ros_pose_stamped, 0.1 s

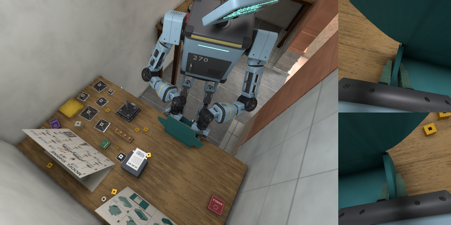R 430 -152 23, 46 -17 -87, -34 -94 1, 9. L 504 47 38, 51 -7 -86, -28 -95 -9, 16. Base. Camera 958 -79 1116, -50 -8 -86, -24 97 6
right_pose: {position: {x: 0.4304, y: -0.1517, z: 0.0229}, orientation: {x: 0.954, y: -0.164, z: 0.247, w: 0.046}}
right_gripper: {position: 0.0090}
left_pose: {position: {x: 0.5041, y: 0.0470, z: 0.0385}, orientation: {x: -0.952, y: 0.150, z: -0.266, w: 0.003}}
left_gripper: {position: 0.0156}
base: {forward: 0.0000, left: 0.0000, turn_left: 0.000}

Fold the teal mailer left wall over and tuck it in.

right_pose: {position: {x: 0.4304, y: -0.1516, z: 0.0230}, orientation: {x: 0.953, y: -0.164, z: 0.250, w: 0.048}}
right_gripper: {position: 0.0061}
left_pose: {position: {x: 0.5052, y: 0.0482, z: 0.0345}, orientation: {x: -0.953, y: 0.146, z: -0.264, w: 0.021}}
left_gripper: {position: 0.0074}
base: {forward: 0.0000, left: -0.0002, turn_left: -0.001}
